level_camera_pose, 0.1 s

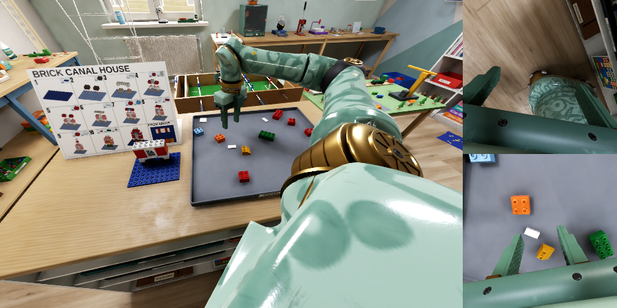R -2 331 485, -1 100 -1, 70 1 71, 50. L -351 563 -144, 0 100 0, 53 0 85, 110. Base. Head -58 46. Camera 1229, 0 72 69, 100 0 0
R500583371499600499570501571050 L412641214500600500553500585110 B500500500 E500500

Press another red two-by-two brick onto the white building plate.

R514585377500600499585501553050
